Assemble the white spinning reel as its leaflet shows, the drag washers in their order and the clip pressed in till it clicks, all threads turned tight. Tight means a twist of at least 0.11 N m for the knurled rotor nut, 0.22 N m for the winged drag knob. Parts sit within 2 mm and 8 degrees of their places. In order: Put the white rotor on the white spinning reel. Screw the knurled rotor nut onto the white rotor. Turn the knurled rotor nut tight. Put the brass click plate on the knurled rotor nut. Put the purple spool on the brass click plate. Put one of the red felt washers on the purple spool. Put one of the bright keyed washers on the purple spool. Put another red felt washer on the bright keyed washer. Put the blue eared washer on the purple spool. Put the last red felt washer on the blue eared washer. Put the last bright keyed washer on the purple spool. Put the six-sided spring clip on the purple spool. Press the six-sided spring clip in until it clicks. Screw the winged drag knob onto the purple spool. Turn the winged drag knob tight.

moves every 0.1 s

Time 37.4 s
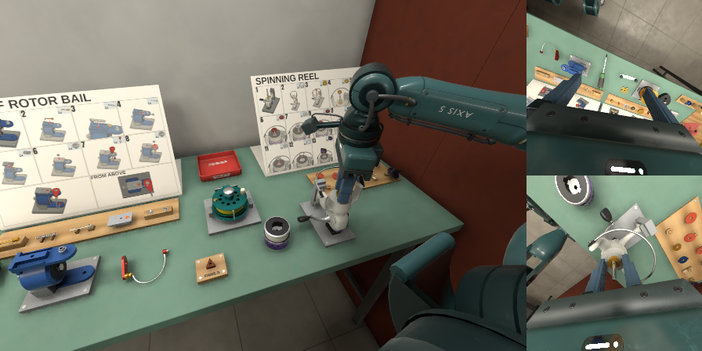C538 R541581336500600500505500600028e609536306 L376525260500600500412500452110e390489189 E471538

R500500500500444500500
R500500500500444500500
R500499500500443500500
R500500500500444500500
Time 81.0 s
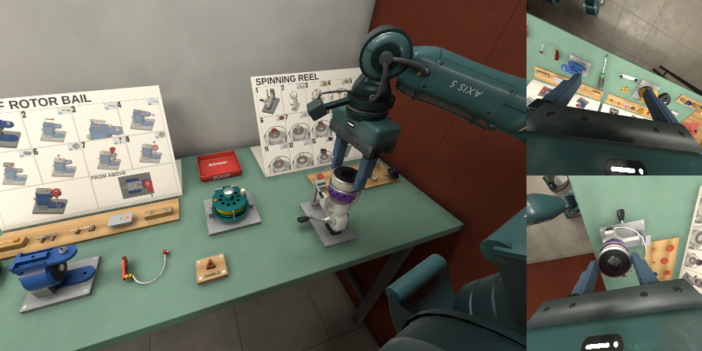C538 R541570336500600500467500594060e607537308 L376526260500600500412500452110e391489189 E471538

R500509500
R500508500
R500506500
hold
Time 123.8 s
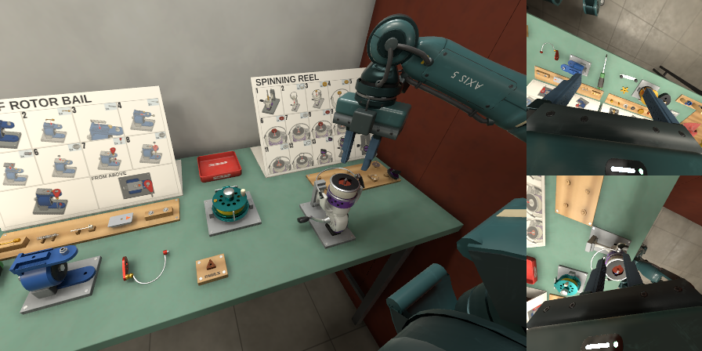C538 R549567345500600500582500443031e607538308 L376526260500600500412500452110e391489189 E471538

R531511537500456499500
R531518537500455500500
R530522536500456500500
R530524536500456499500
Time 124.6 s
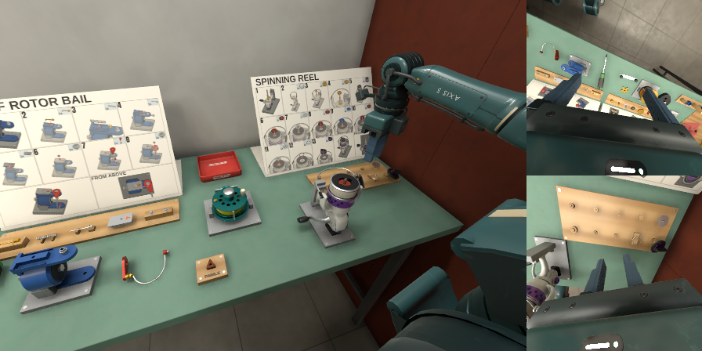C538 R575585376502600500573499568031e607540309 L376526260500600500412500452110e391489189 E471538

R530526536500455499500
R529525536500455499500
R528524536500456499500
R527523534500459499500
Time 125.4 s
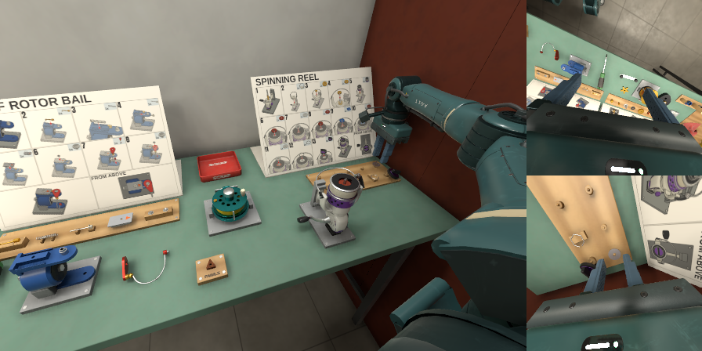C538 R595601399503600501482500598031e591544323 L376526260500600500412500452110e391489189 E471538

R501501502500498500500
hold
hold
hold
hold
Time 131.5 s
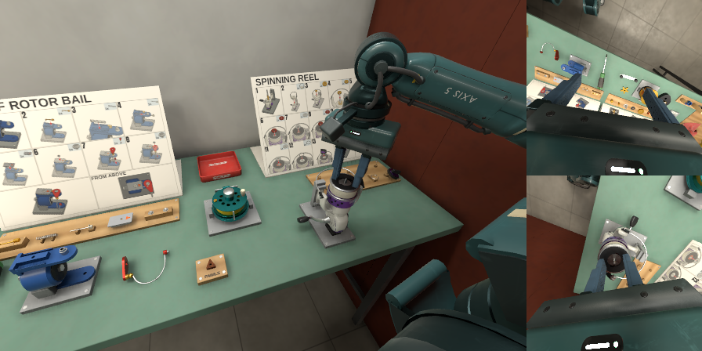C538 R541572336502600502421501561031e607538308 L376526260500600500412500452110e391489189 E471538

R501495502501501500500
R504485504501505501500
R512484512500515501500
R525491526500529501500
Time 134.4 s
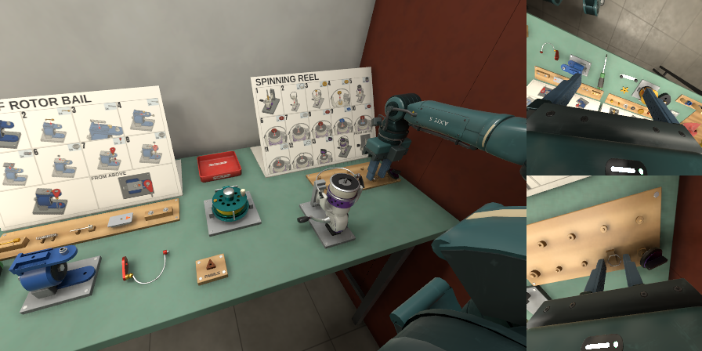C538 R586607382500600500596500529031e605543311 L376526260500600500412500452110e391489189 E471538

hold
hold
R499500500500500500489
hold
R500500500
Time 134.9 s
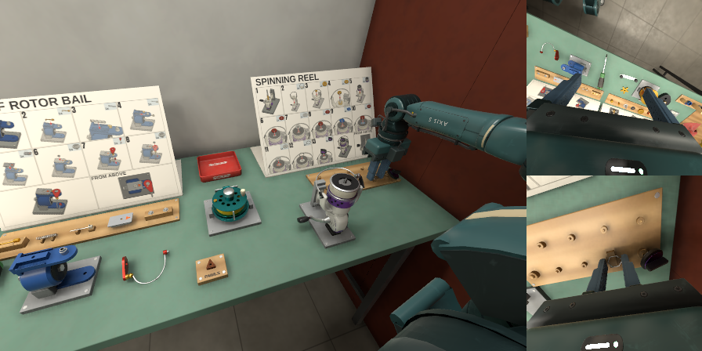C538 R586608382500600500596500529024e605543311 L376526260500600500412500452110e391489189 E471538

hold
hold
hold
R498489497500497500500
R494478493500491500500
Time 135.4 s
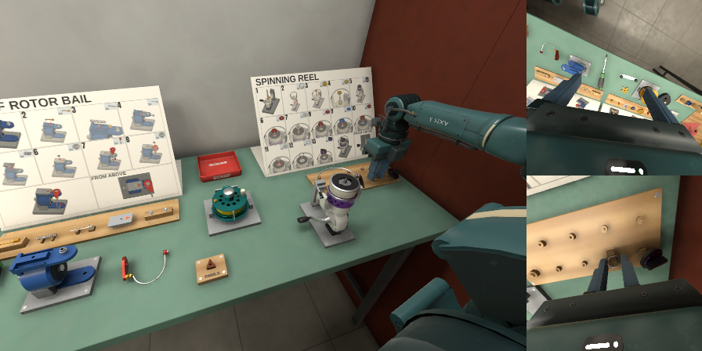C538 R586606382500600500595500531024e605543310 L376526260500600499412500452110e391489189 E471538

R485472485501478500500
R478471476500465500500
R474469471500460500500
R472468470499458500500
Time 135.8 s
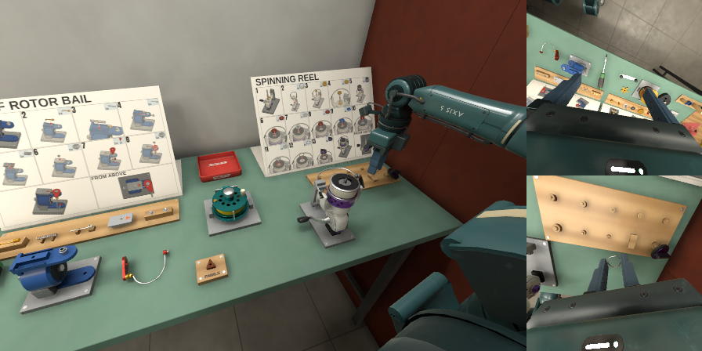C538 R577593373500600501571499570024e609541305 L376526260500600499412500452110e391489189 E471538

R473469470499458500500
R473469471499459500500
R473469470499459500500
R472469470499458500500
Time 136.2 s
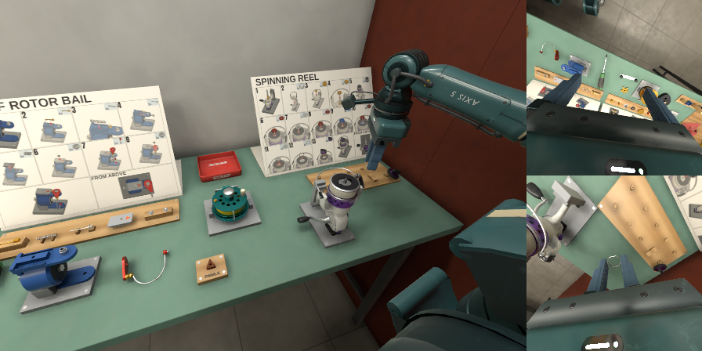C538 R565579360500600501516499599024e611540303 L376526260500600499412500452110e391489189 E471538

R472470470499458500500
R471473470499458500500
R471481469499459500500
R470489468499459500500
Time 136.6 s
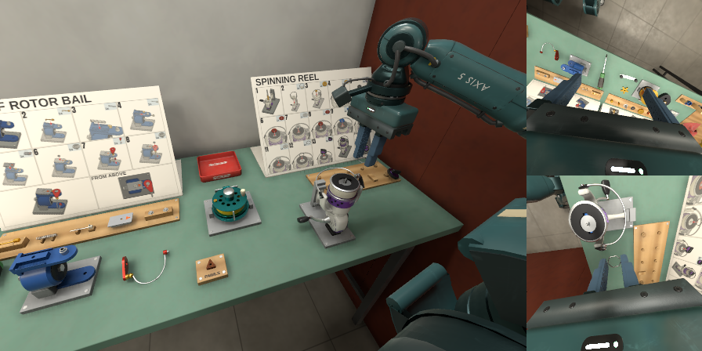C538 R552568347500600501454499589024e609539305 L376526260500600499412500452110e391489189 E471538

R475496472499466500500
R481502480499476500500
R488503489499486501500
R495501495499494501500
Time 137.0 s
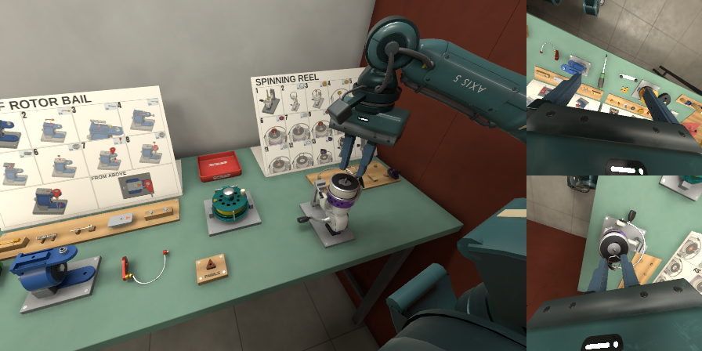C538 R544567338500600500424500565024e607538308 L376526260500600499412500452110e391489189 E471538

hold
R500501500
R500501500
hold
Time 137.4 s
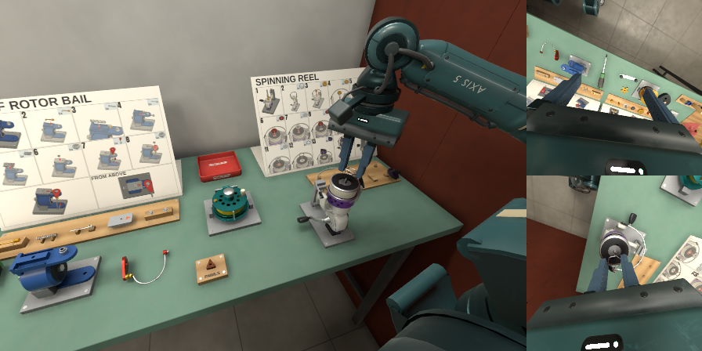C538 R543567337500600500423500564024e607538308 L376526260500600500412500452110e391489189 E471538

hold
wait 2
R496504498e499497499
R493507496
R495507497
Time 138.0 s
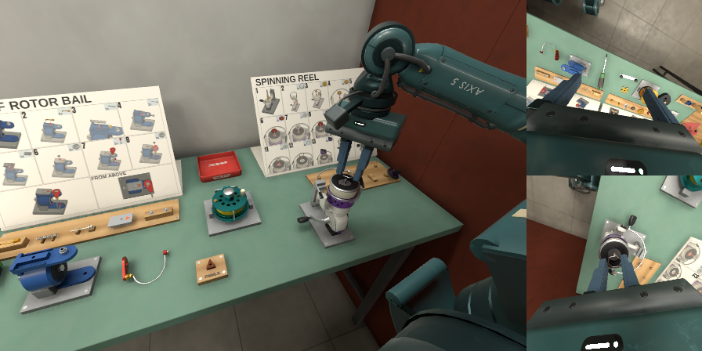C538 R542569336500600500423500564024e607538308 L376526260500600500412500452110e391489189 E471538

R498507499
R500506500
R500505500
hold
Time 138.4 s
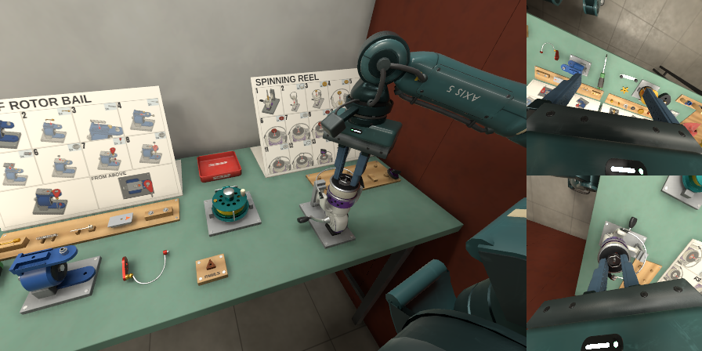C538 R541572336500600500423500564024e607538308 L376526260500600500412500452110e390489189 E471538

R500501500
hold
hold
R500500500500501499510
R500500500500501499506
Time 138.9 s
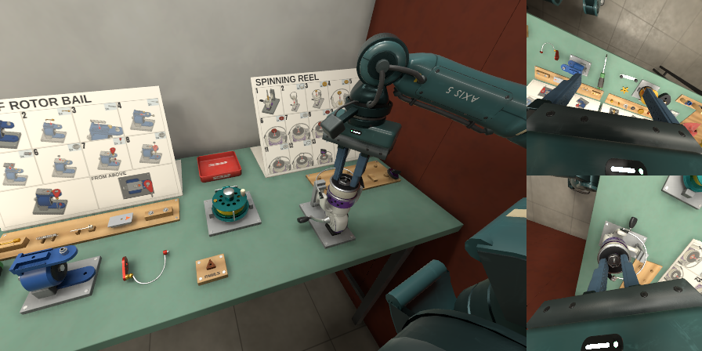C538 R541572336500600500423500564028e607538308 L376526260500600500412500452110e390489189 E471538

R500500500500500500500
hold
R500499500
R500496500
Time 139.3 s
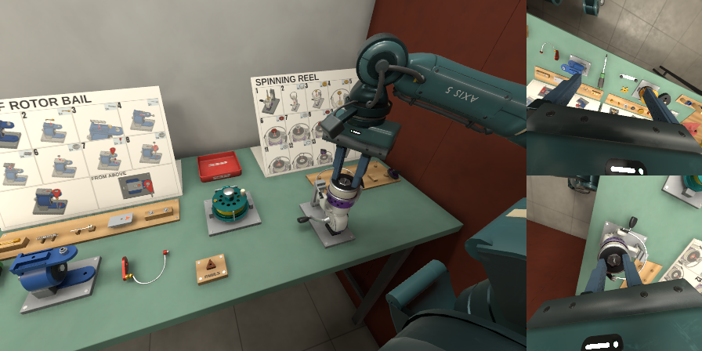C538 R541572336500600500423500564030e607538308 L376526260500600500412500452110e390489189 E471538

R500493500499498500500
R500493499494489499500
R500496498489479497497
R500498497485475497500
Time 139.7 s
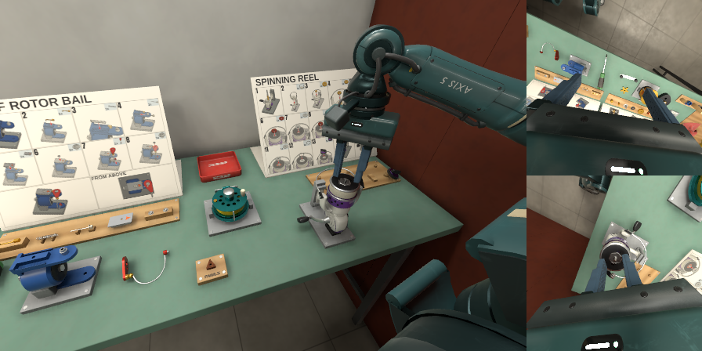C538 R541569336503600491414507550027e604537311 L376526260500600500412500452110e390489189 E471538

R500498497484475498500
R501498498484475500500e488490510
R501499498484475501497e490480507
R500498499484476502500e489479507
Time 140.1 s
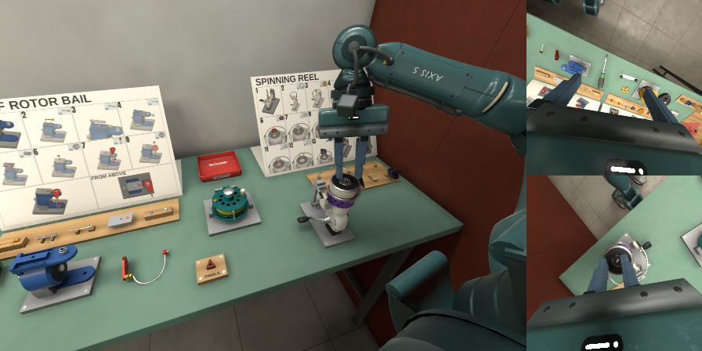C538 R541568334511595470402515511024e599533316 L376526260500600500412500452110e391489189 E471538

R500499499483477504500e488481507
R501500499482478505500e487479506
R501500499483479506500e486479506
R500500500487484505500e489486505
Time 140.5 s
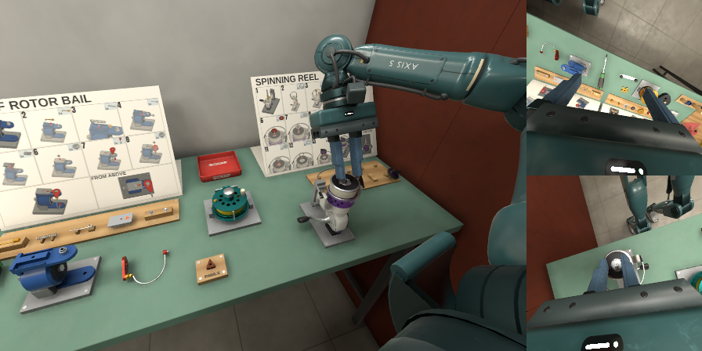C538 R542568334518585451404505474024e593524319 L376526260500600500412500452110e391489189 E471538

R500501500492491503500
R501501500497496501500
Re500498499
hold
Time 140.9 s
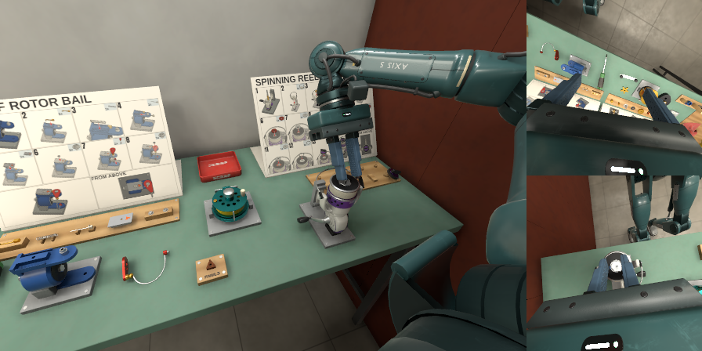C538 R542568334520582446406500465024e591522320 L376526260500600500412500452110e390489189 E471538

hold
hold
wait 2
R499503500500502500489
R498506501500503500485
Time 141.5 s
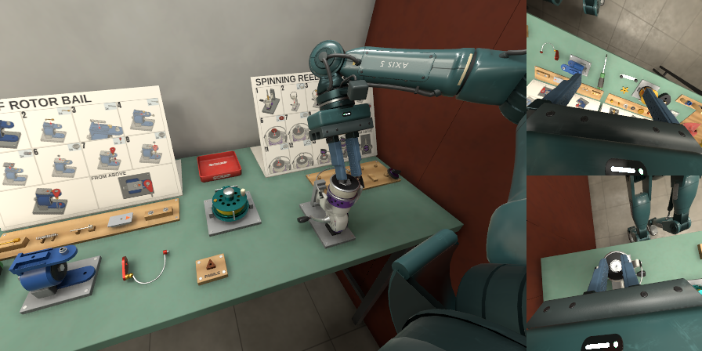C538 R542569334519582446406500466021e592522320 L376526260500600500412500452110e391489189 E471538

R499505501499502500500
hold
hold
hold
R500502499
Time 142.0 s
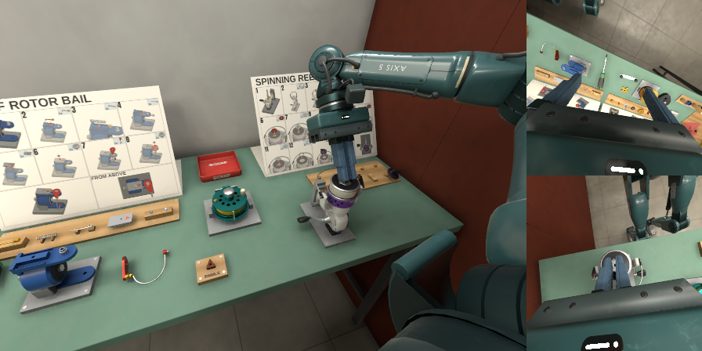C538 R541570334518582445405500468008e591523320 L376526260500600500412500452110e391489189 E471538

R500504499
R500505500
R500505500
R500505500
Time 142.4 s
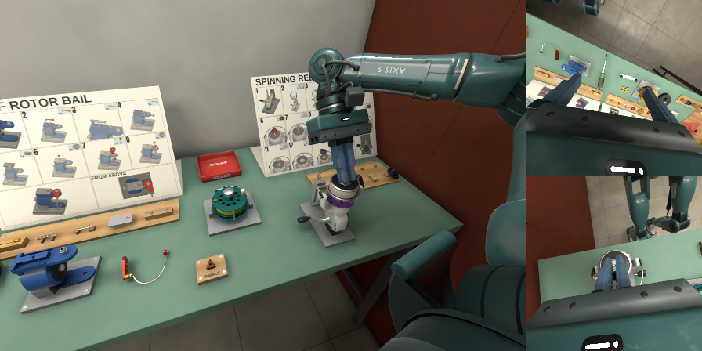C538 R541571334519582445405500468008e591523320 L376526260500600500412500452110e391489189 E471538

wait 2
R500506500
R500507500
R500508500
R500509500
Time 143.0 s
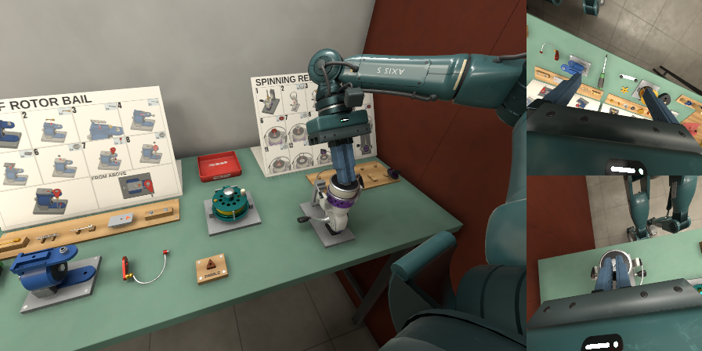C538 R541571335519581445405500468008e591523321 L376526260500600500412500452110e391489189 E471538

hold
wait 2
R500502500
R500497500
R500492500
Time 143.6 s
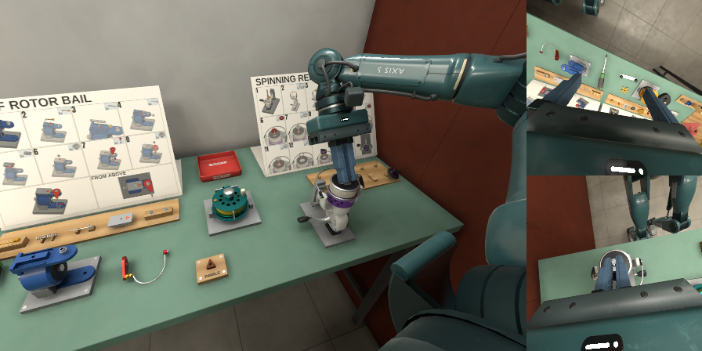C538 R541571334519581445405500468008e591523320 L376526260500600499412500452110e391489189 E471538

R501489501501501500500
R505490507504504499500e502491496
R513493515507508497503e506491493
R526498523513515493500e514500489
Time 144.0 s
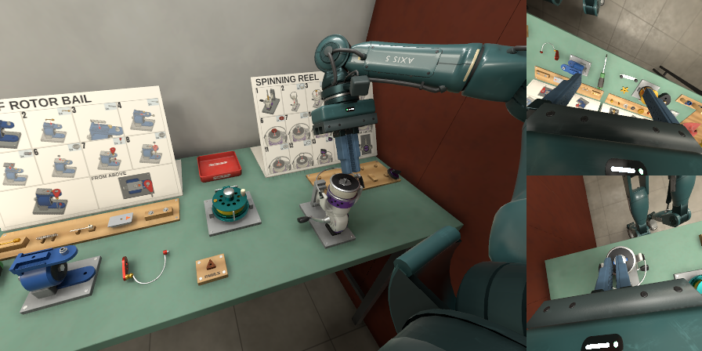C538 R544567338517584449403504474011e593521318 L376526260500600500412500452110e391489189 E471538

R537505528518522491500e522509484
R541513531521526491500
R540520531521527492504
R539524530520527494500
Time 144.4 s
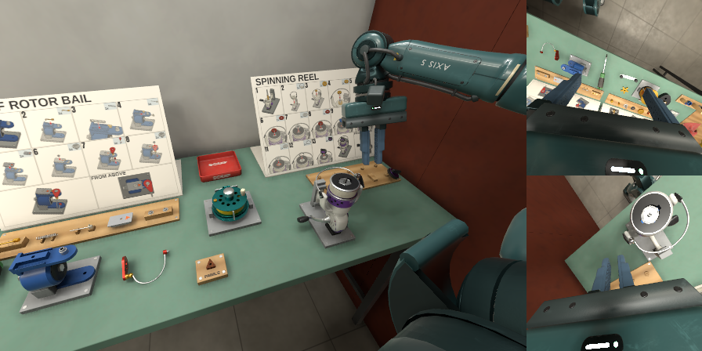C538 R561572351513594469403519515015e603527311 L376526260500600500412500452110e391489189 E471538

R538524530520527496500
R538524530520528498500
R538524530520528499504
R538525531519529501500
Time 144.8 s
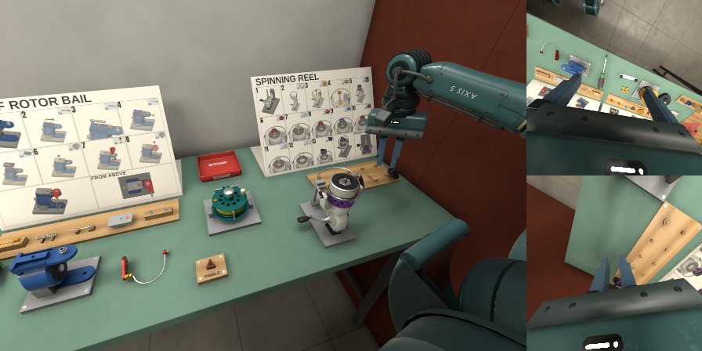C538 R578583363509599493420511558019e611538303 L376526260500600500412500452110e391489189 E471538

R538524531519529503500
R539523531519529505500
R538522529518528506503
R532519525515524507500
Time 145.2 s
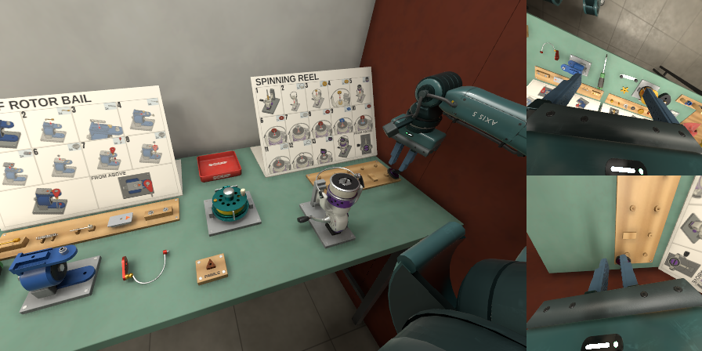C538 R595593376505598517453487587022e615546296 L376526260500600500412500452110e391489189 E471538

R525515520512518506500
R516509513508511504500
R507504507504505502500
R502501502502502501500
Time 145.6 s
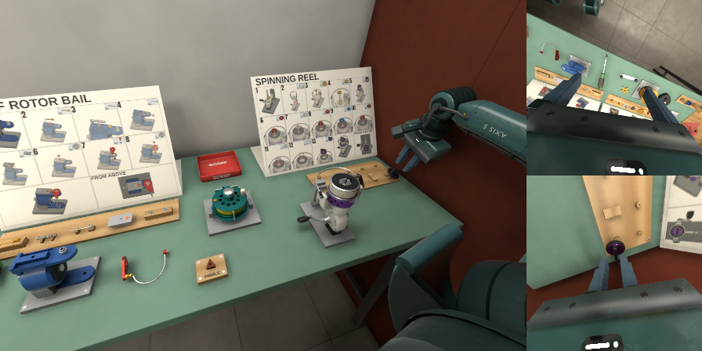C538 R603597382503596528471474592022e616548293 L376526260500600500412500452110e391489189 E471538

hold
R500500500
hold
hold
R498508503500498499500
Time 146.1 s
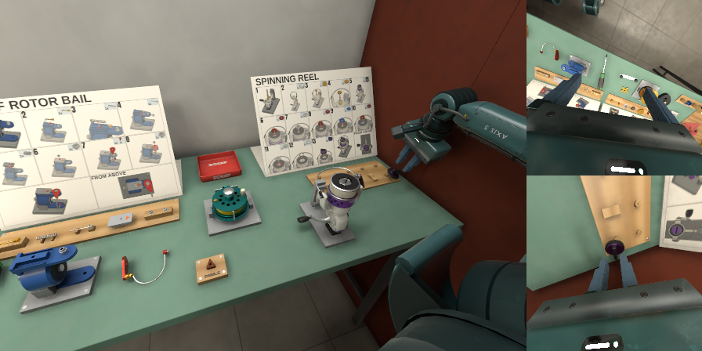C538 R603597382502596529472473592022e616548293 L376526260500600500412500452110e391489189 E471538

R496515505501497499500e499492505
R497516505
R499513504
R500507502
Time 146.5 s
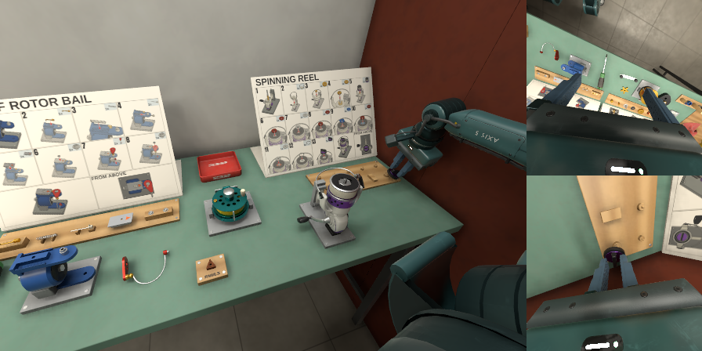C538 R602604384503595530469472591022e616546295 L376526260500600500412500452110e391489189 E471538

hold
hold
R500500500500500500479
hold
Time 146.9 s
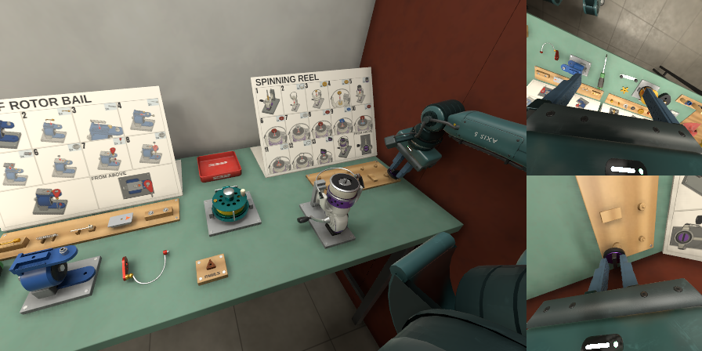C538 R602604384503595530469472591017e615546295 L376526260500600500412500452110e391489189 E471538

hold
hold
hold
hold
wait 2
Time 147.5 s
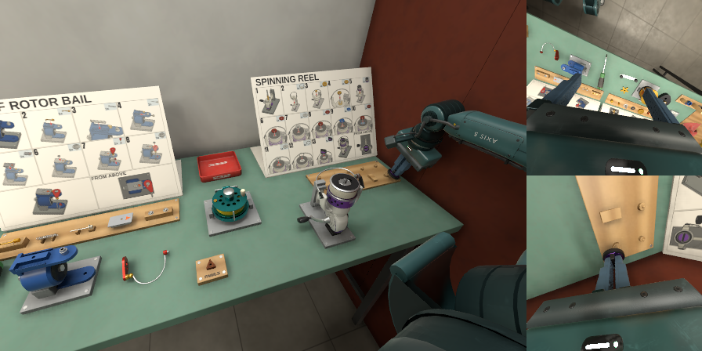C538 R602604384503595530469472591006e615546295 L376526260500600500412500452110e391489189 E471538

R498490499499500499500
R494479495498502499500
R483473486496507499500
R474473476493511498500
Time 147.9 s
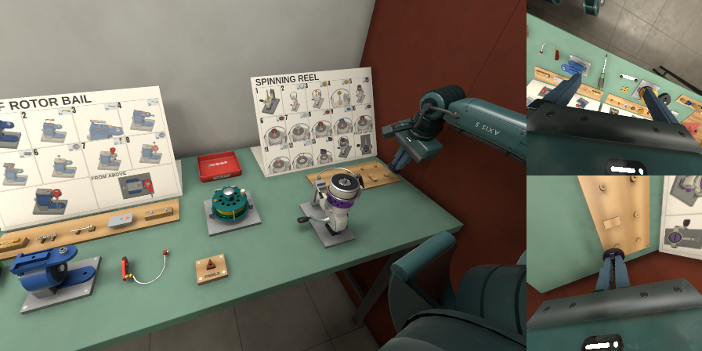C538 R597595380506597525475477594006e616545295 L376526260500600499412500452110e390489189 E471538

R470472472491513497500
R469473471491514496500
R468473470491514496500
R468472470491515496500
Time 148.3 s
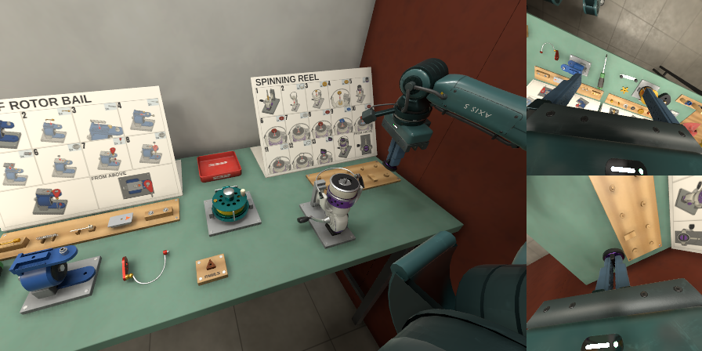C538 R583583368515598511495490599006e614542298 L376526260500600499412500452110e391489189 E471538

R467471470492515495500
R468472471493514495500
R473477475494512495500
R477481480494510496500e489483512
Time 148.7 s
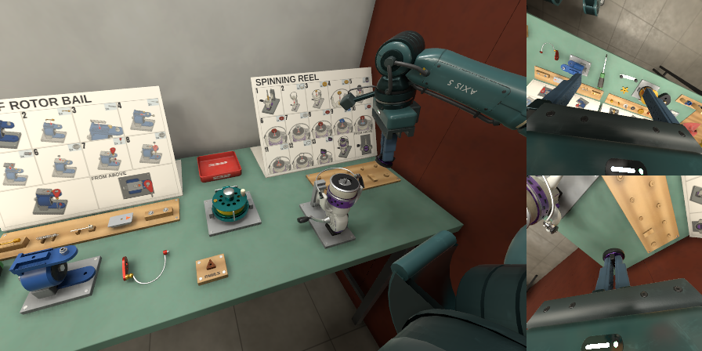C538 R570572356523597498514499599006e609536305 L376526260500600499412500452110e391489189 E471538

R479483481495509496500e489476510
R475480477495510495500e487465508
R470479472494513493500e481458509
R466483469494515492500e477462511
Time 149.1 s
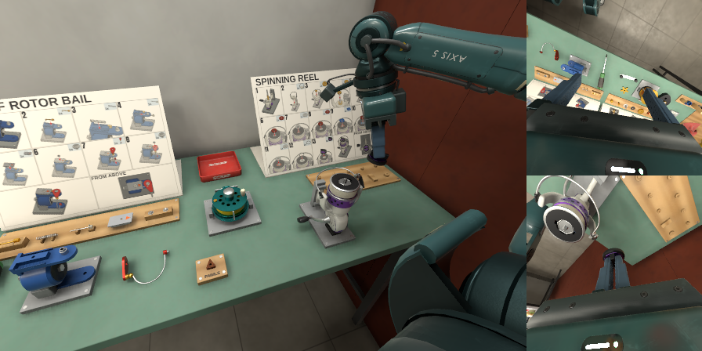C538 R558563345530594485531505595006e603522309 L376526260500600499412500452110e391489189 E471538

R464490467494514492500
R469497472495511493500
R476502479496508495500
R485503487498505497500
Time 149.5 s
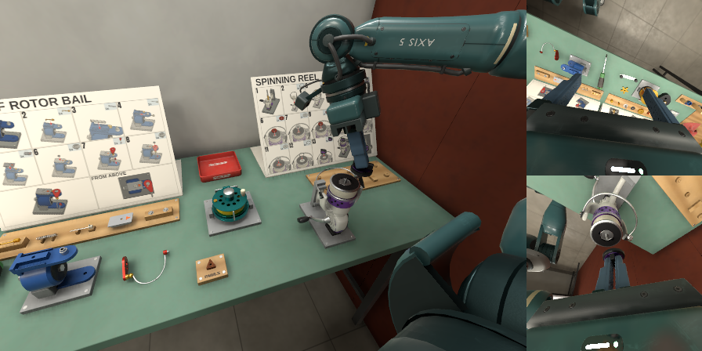C538 R546562334537589474546507589006e593512314 L376526260500600499412500452110e391489189 E471538

R494502495499503499500
R498501499
hold
hold
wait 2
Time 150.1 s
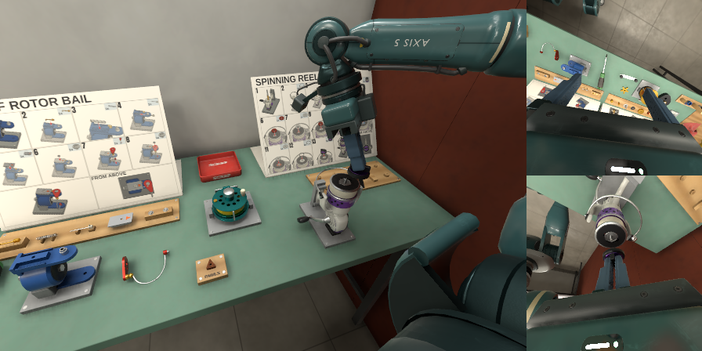C538 R545562334536589473548507588006e592511315 L376526260500600500412500452110e391489189 E471538

hold
hold
R493504503502506499500
R487507507505511499500
R489507506504509499500
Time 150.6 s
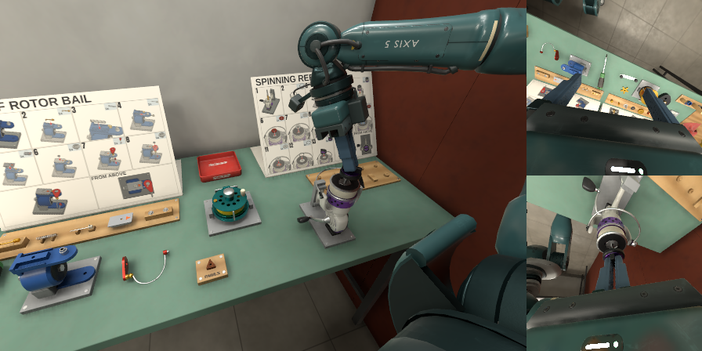C538 R541564336535590473556503583006e590510316 L376526260500600499412500452110e391489189 E471538

R496507502
R499507500
R500506500
R500505500
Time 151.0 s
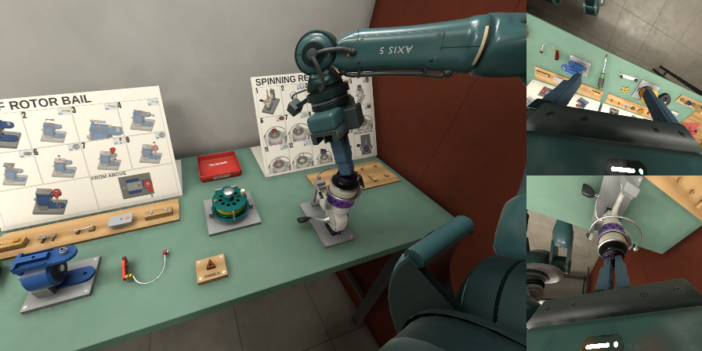C538 R541567336535590473558502582006e589511317 L376526260500600500412500452110e391489189 E471538

R500505500
R500504500
hold
hold
R500502500500508501500e502499498
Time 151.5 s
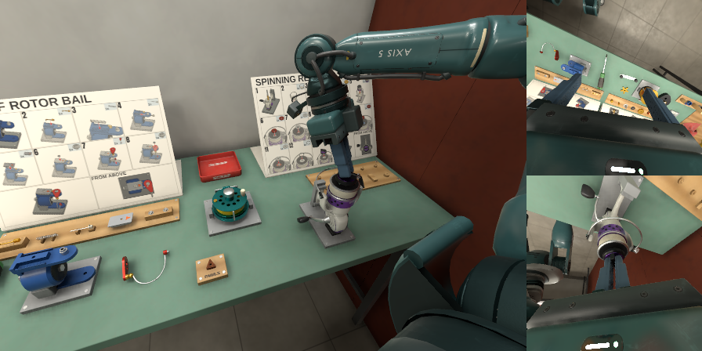C538 R541568336535590473557502582006e589511318 L376526260500600500412500452110e391489189 E471538

R500502500500517501500
R500502500500524500500
R500502500501529500500e511513498
R500502499501535501500
